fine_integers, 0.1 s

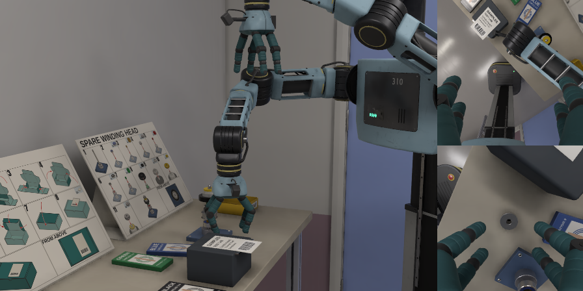R 531 -96 67, -1 -1 -100, 97 -26 -1, 56, tips 19 -36 131, 19 36 131, -19 36 131, -19 -36 131. L 470 -72 458, 0 0 -100, 0 -100 0, 112, tips 19 66 131, 19 -66 131, -19 -66 131, -19 66 131. Base. Camera 1129 1090 498, -43 -89 -17, -90 43 -1
53137,-9556,6699,24941,19096,-170,5605,1902,-3611,13068,1857,3614,13075,-1857,3613,13131,-1857,-3646,13080,46992,-7157,45799,-31383,13,7,11170,1857,6611,13104,1857,-6607,13105,-1857,-6607,13105,-1857,6614,13101,0,0,0

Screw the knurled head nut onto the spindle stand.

53123,-8748,5324,24637,19454,-22,5624,1902,-3599,13069,1857,3642,13075,-1857,3633,13130,-1857,-3686,13080,47009,-7144,45799,-31393,4,-9,11170,1857,6611,13104,1857,-6607,13105,-1857,-6607,13105,-1857,6614,13101,7,11,2
